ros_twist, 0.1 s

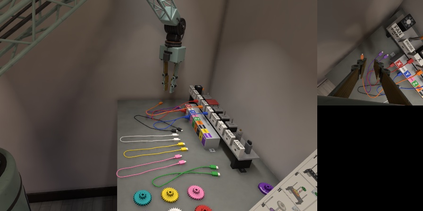R 961 -29 122, -1 -1 -100, -7 -100 1, 32. Base. Camera -18 -588 573, 75 48 -45, 56 -82 8

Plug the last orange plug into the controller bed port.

twist: {linear: {x: 0.020, y: 0.084, z: -0.026}, angular: {x: 0.03, y: 0.05, z: 0.19}}
gripper: {position: 0.032}
cmd_vel: {linear: {x: 0.000, y: 0.000}, angular: {z: 0.00}}
